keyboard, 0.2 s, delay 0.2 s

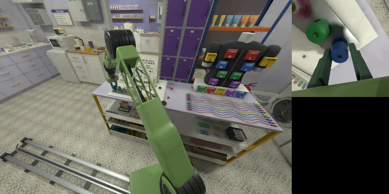R -333 596 868, 0 100 0, -69 0 -72, 38. Base. Head -16 40. Camera 1495, 0 64 77, 100 0 0

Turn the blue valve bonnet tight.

> r1 q17
